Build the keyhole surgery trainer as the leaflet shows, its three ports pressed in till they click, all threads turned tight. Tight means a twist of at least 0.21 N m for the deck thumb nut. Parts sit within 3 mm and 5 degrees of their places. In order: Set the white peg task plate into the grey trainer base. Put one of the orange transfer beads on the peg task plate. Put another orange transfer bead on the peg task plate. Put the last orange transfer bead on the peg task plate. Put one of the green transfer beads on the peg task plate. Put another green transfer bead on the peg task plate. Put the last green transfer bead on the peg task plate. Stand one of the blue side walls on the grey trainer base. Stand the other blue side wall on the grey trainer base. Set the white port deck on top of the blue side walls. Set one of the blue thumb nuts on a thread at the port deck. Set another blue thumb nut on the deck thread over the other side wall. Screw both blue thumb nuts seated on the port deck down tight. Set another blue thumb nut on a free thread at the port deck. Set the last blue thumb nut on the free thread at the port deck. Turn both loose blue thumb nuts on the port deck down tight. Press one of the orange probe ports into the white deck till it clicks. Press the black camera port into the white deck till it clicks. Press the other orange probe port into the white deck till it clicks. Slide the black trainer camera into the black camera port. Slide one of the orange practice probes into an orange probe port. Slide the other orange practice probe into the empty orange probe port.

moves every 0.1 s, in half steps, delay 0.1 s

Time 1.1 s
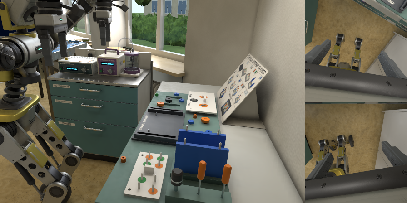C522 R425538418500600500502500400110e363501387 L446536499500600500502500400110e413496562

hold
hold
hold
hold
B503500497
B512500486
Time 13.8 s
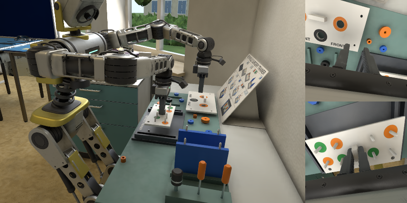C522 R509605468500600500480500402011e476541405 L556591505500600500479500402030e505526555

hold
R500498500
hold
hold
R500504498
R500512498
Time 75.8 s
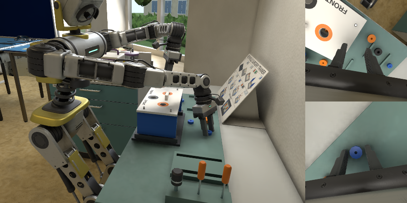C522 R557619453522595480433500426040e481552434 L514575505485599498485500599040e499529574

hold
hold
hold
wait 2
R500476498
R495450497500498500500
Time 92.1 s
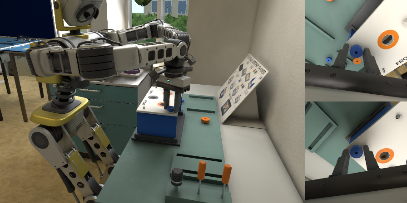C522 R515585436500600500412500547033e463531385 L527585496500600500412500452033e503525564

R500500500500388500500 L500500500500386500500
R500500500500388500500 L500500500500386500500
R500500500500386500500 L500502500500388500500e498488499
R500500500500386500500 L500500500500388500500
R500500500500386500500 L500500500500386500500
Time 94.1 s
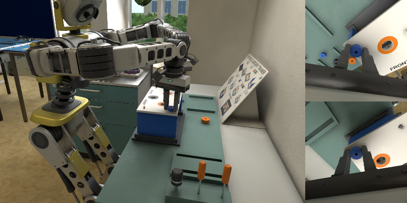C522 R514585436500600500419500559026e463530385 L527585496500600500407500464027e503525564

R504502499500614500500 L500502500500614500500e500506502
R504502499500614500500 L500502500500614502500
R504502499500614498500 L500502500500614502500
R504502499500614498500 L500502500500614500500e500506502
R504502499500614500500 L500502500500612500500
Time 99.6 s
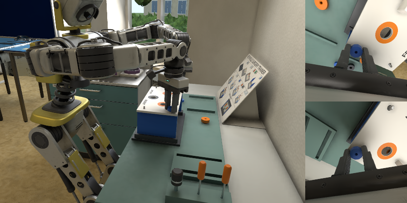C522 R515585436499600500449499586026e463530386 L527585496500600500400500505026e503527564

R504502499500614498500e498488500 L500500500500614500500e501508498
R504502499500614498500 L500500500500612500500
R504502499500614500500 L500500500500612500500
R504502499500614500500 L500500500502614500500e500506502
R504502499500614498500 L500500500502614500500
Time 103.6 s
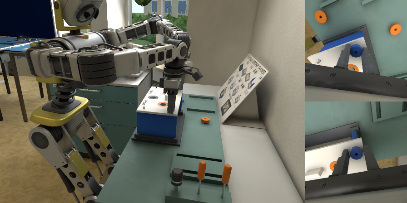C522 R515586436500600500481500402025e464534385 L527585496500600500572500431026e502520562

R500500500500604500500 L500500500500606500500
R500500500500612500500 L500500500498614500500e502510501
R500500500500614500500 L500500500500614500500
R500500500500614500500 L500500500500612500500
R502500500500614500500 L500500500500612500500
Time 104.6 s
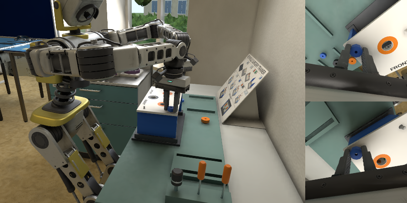C522 R515586436500600500425500566025e463530385 L527585496500600500403500474026e503526564

R502500501502614500500 L500500500500612500500
R504500501500614500500 L500500500500614500500e502508500
R504500501500614500500 L500500500500614500500
R504500499501614498500e496486499 L500500500500614500500
R504500499501614498500 L500500500500612500500
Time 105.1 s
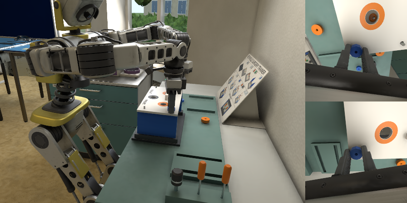C522 R514586436499600500510501599025e463529386 L527585496500600500422500563026e503528564

R504500499500614498500 L500500500500612500500e501504498
R504500499500614498500 L500500500500614500500
R504500499500612498500 L502500500500614500500
R504500499500612500500 L502500500502614500500e501506498
R504500499500614500500 L502500500500614500500
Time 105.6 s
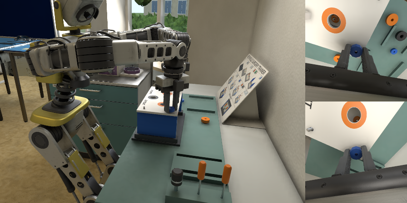C522 R514586436499600500591501541025e463526386 L527585496500600500516500599026e504531564

R504500499500614498500e496484501 L500502500500612500500
R504500499500606498500 L500502500500604500500
R503500497500568500500 L500500500500568500500
hold
R501500498500504498500
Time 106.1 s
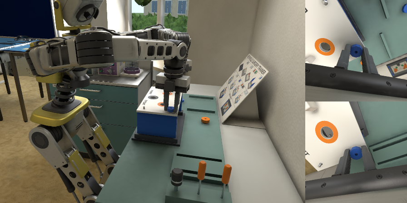C522 R515586436499600500592501461025e463524387 L527585496500600500583500556026e504533564

hold
hold
R502500500500454498510 L500500500500454500510e500492498
R502500500500406498508 L500500500500408500507
R502500500500386498500 L500500500500388500500
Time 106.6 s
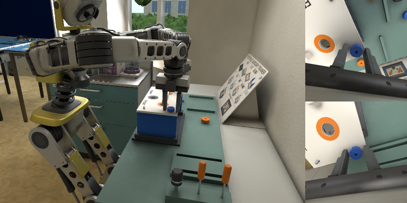C522 R515586436500600501598500482035e463524387 L527585496500600500568500573036e504532564

R500500500500386498500 L500502500500386500500e498490500
R500500500498388500500 L500502500500386500500
R500500500498388500500 L502500500500388500500
R500500500500386500500e500504498 L500500500500388500500e500490498
R500500500500386500500 L500500500500386500500
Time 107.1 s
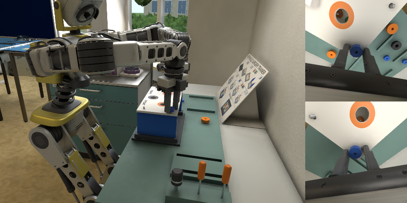C522 R515586436500600500564500576033e463527386 L527586496500600500471500596033e504530564

R500500500500388500500 L500498500500386500500
R500500500500388500500 L500500500500386500500e499490496
R500500500502386500500 L500500500502388500500
R500500500500386500500 L500500500500388500500
R500500500500388498500 L500500500500386500500e499490496
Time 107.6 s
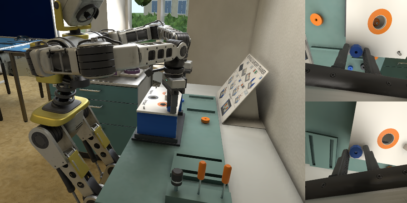C522 R515586436500600500456500590033e463530386 L527585496500600500401500513033e503528564

R500500500500388500500 L500500500500386500500
R500500498500386500500e497502497 L500498500500388500500
R500500500500386500500 L500500500500388500500
R500498502500386500500 L500500500500386500500e498486499
R500500500500388500500 L500500500500386500500
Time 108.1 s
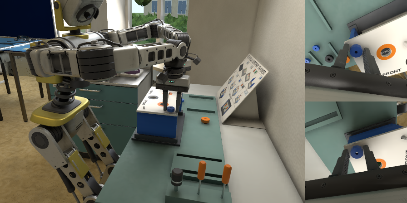C522 R515585436500600500400500507033e464531385 L527585496500600500440500420033e503525563

R500500500500388500500 L500500500500388500500
R500500500500386500500 L500500500500388500500e497488497
R500500500500386500500 L500500500500386500500
R500500500500388500500 L500500500500386500500
R500500500500388500500 L500500500500386500500e496484499
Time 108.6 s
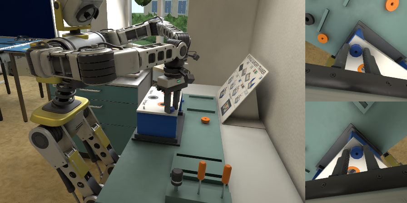C522 R515586436500600500436500423033e464533385 L527585496500600500529500404033e502522563

R500500500500402500483 L500500500500402498483
R500500500500480500500 L500500500500480500500
R500500500500564500500e500490502 L500500500500564500500
R500500500500604500500 L500500500500606500500
R500500500500612500500 L500500500500614500500e502510501
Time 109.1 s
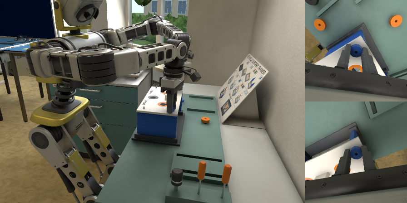C522 R515585436500600500450500413025e464534385 L527585496500600500546500411025e502521563

R500500500500614500500 L500500500500614502500
R500500500500614500500 L500500500500612500500
R502500501500614500500 L500500500500612500500e502510501
R502500501502612500500 L500500500500614502500
R502500500502612500500 L500500500500614500500
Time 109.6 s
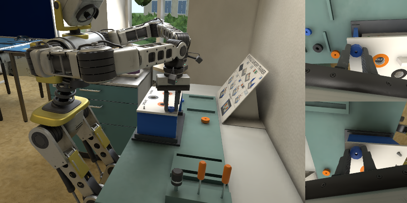C522 R515586436499600500401500510025e464532385 L527585496500600500437500422025e503525564

R502500500500614500500e498488500 L500500500500614500500e502508500
R502500500500614500500 L500500500500614500500
R502500500500614500500 L500500500500612500500
R504500499500614500500 L500500500500612500500e502508500
R504500499500614500500 L500500500500614500500
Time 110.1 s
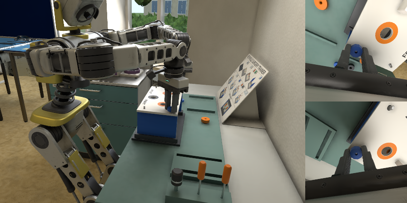C522 R515586436499600500450499586025e463530385 L527585496500600500400500505025e503528564

R502500500500614500500 L500500500500614500500
R502502500500614498500 L500500500500614500500e501504498
R504502499500614500500 L500500500500614500500
R504500499500612500500e499486502 L500502500500612500500
R504500499500612500500 L502502500500612500500
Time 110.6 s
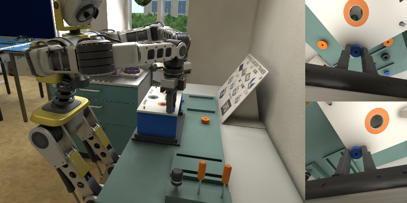C522 R514586436500600500558500581025e463527386 L527586496500600500464500593025e504530564

R504502499500614500500 L502502500500614500500e500506502
R503500497500614500500 L502502500500614500500
R503500497500614500500 L502502500500614500500
R503500497500614500500 L502502500500614500500e500508502
R504500499500606500500 L500502500500606500500
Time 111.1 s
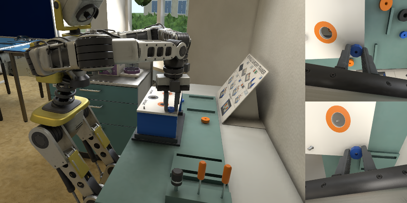C522 R515586436500600500600500490025e463525386 L527586496500600500563500577025e504532564

R501500498500568500500 L500502500500566500500
L500502500500524500500
R501500498500504500500
hold
R501500498500492500510 L502502500500492500510
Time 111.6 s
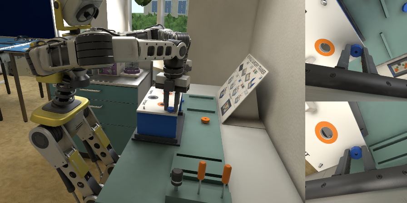C522 R515586436500600500592500461025e463524387 L527586496500600500583500556025e504533564

R501500498500454500508 L502502500500454500508e500492498
R502502500500412500500 L502502500500412500500
R500502500500390500500e500506498 L500498500500390500500
R500500500500388500500 L498498500500386500500
R500500500500388498500 L500500500500388500500e498490500
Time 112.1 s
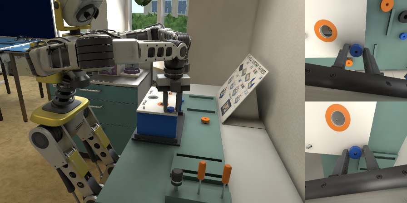C522 R515586436500600500594500534033e463526386 L527586496500600500523500597033e504531564

R500500500500386498500 L500500500500388500500
R500500500500386500500 L500500500500386500500
R500500500500386500500 L500500500500386500500e500490498
R500502500500388500500 L500500500500386500500
R500500500500388500500 L500500498500388500500
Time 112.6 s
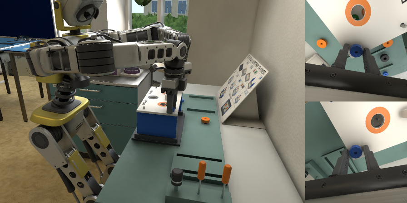C522 R515586436500600500518500598033e463529386 L527586496500600500427500568033e503529564

R500500500500386500500 L500500500500388500500e499490496
R500500500500400500483 L500500500500402500483
R500500500500470500500 L500498500500478500500
R500500500500546500500 L500500500500560500500
R500500500500584500500e498486500 L500500500500602500500e500504500
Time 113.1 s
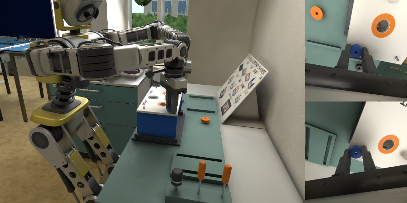C522 R515586436500600500473500596025e463530386 L527586496500600500406500535025e503529564

R500500500500592500500 L500500500500610500500
R500500500500590500500 L500500500500610500500
R500500500500590500500 L500500500500612500500
R500500500500592500500 L500500500500614500500e501504498
R500500502500594500500 L500500500500606500500
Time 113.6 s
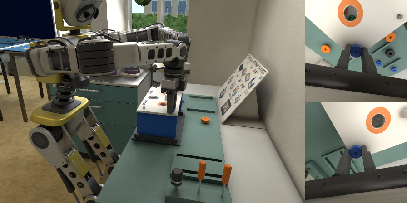C522 R515586436500600500545500589025e463528386 L527586496500600500468500595025e504530564

R500500502500594500500 L500500500500570500500
R500500502500588500500
R500500502500558500500
hold
hold
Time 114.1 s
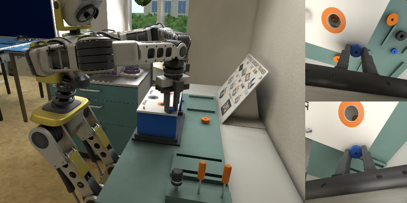C522 R515586436500600500590500544025e463527386 L527586496500600500506500600025e504531564

hold
R502500501500506500511 L500500500500506500511
hold
hold
hold
R500488500500498500500 L500488500
